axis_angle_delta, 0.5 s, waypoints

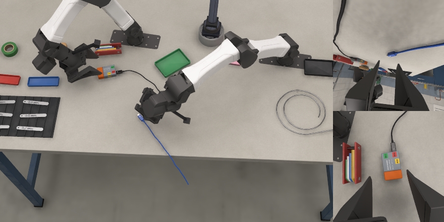R 240 -401 56, -18 45 -87, 91 41 3, 75. L 410 -168 44, -17 -70 -70, 98 -20 -4, 37. Camera 1163 97 1513, -46 -12 -88, -19 98 -4

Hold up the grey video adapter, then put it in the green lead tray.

right position: 0.9 0.0 -2.7; rotation: -0.23 -0.03 -0.97 2.0
left position: 0.3 -2.4 -2.0; rotation: -0.73 -0.54 -0.42 3.5
